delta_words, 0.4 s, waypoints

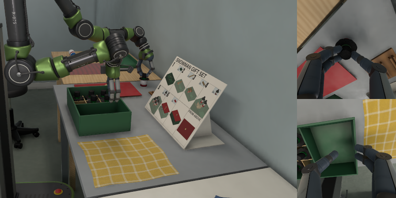R -110 484 1218, 3 100 1, 33 0 -94, 37, tips 0 -28 145, 12 27 147, -12 26 147. L 22 560 1807, 0 100 0, 91 0 -41, 18, tips 0 18 145, 12 -18 146, -12 -17 147. Base. Camera 636, 3 37 93, 100 -8 0

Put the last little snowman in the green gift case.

R right 0 open 1t500500500i500500500m500500500 L left 7 up 59 near 11 cw 2 close 15t500495499i500504499m500504499 B500500500
